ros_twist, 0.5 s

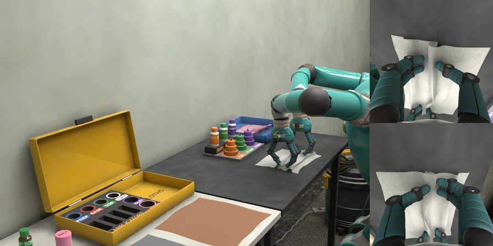R 311 153 15, -8 0 -100, -100 0 8, 11, tips 0 -10 138, 12 18 143, -12 18 143. L 323 326 15, -7 0 -100, 100 0 -7, 21, tips 0 16 141, 12 -21 144, -12 -22 144. Base. Camera -274 1893 597, 54 -81 -24, -83 -55 -3

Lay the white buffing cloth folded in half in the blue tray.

right_twist: {linear: {x: -0.004, y: 0.001, z: -0.001}, angular: {x: 0.00, y: 0.00, z: 0.00}}
right_gripper: {position: 0.046}
right_thumb: {thumb_x: 0.000, thumb_y: -0.058, thumb_z: 0.019}
right_index: {index_x: 0.000, index_y: 0.035, index_z: 0.009}
right_middle: {middle_x: 0.000, middle_y: 0.035, middle_z: 0.009}
left_twist: {linear: {x: -0.005, y: 0.001, z: -0.001}, angular: {x: 0.00, y: 0.00, z: 0.00}}
left_gripper: {position: 0.048}
left_thumb: {thumb_x: 0.000, thumb_y: 0.061, thumb_z: 0.020}
left_index: {index_x: 0.000, index_y: -0.037, index_z: 0.012}
left_middle: {middle_x: 0.000, middle_y: -0.034, middle_z: 0.011}
cmd_vel: {linear: {x: 0.000, y: 0.000}, angular: {z: 0.000}}
